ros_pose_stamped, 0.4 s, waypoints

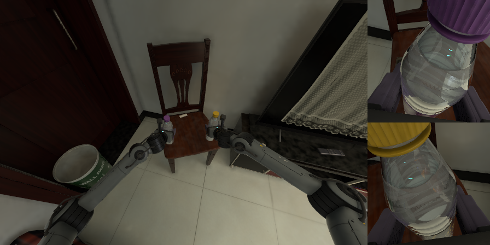R 717 -176 674, 81 8 -57, 10 -99 0, 62. L 690 91 674, 80 -17 -57, -21 -98 0, 62. Base. Head 0 50. Camera 237 0 1282, 64 0 -76, 0 -100 0
right_pose: {position: {x: 0.7169, y: -0.1755, z: 0.6738}, orientation: {x: -0.886, y: -0.044, z: -0.461, w: 0.023}}
right_gripper: {position: 0.0623}
left_pose: {position: {x: 0.6899, y: 0.0906, z: 0.6741}, orientation: {x: 0.881, y: -0.095, z: 0.461, w: 0.048}}
left_gripper: {position: 0.0618}
base: {forward: 0.0000, left: 0.0000, turn_left: 0.000}
head: {pan: 0.001, tilt: 0.870}

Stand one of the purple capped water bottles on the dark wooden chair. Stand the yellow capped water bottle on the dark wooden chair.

right_pose: {position: {x: 0.7973, y: -0.1581, z: 0.6167}, orientation: {x: -0.884, y: -0.050, z: -0.465, w: 0.026}}
right_gripper: {position: 0.0526}
left_pose: {position: {x: 0.7583, y: 0.0399, z: 0.6183}, orientation: {x: 0.876, y: -0.122, z: 0.462, w: 0.065}}
left_gripper: {position: 0.0520}
base: {forward: -0.0001, left: -0.0001, turn_left: 0.000}
